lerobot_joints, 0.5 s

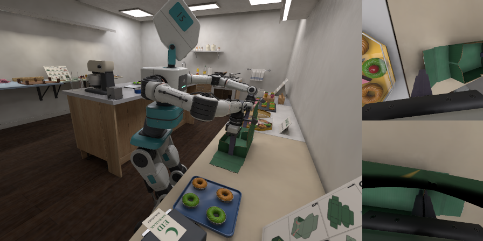R joints 85 33 -97 98 85 -82 81, 458 -133 835, 0 0 -100, -27 -96 0, 3. L joints 89 38 -100 64 115 -77 6, 558 225 865, -9 -33 -94, -25 -90 34, 0. Torso joints 339. Base. Camera 374 -955 1290, -22 91 -34, 97 25 4
{"right_j1.pos": 85.3, "right_j2.pos": 33.4, "right_j3.pos": -96.5, "right_j4.pos": 98.5, "right_j5.pos": 84.8, "right_j6.pos": -81.6, "right_j7.pos": 81.4, "right_grip.pos": 2, "left_j1.pos": 89.3, "left_j2.pos": 38.4, "left_j3.pos": -100.2, "left_j4.pos": 63.9, "left_j5.pos": 114.5, "left_j6.pos": -77.3, "left_j7.pos": 5.8, "left_grip.pos": 0, "t1.pos": 338.8, "forward.pos": 0.0, "left.pos": 0.0, "turn_left.pos": 0.0}

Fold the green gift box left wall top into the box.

{"right_j1.pos": 84.9, "right_j2.pos": 33.1, "right_j3.pos": -96.8, "right_j4.pos": 98.1, "right_j5.pos": 84.4, "right_j6.pos": -81.1, "right_j7.pos": 81.4, "right_grip.pos": 0, "left_j1.pos": 82.7, "left_j2.pos": 37.1, "left_j3.pos": -95.6, "left_j4.pos": 60.5, "left_j5.pos": 121.3, "left_j6.pos": -76.2, "left_j7.pos": 0.8, "left_grip.pos": 0, "t1.pos": 338.3, "forward.pos": -0.1, "left.pos": 0.0, "turn_left.pos": 0.0}
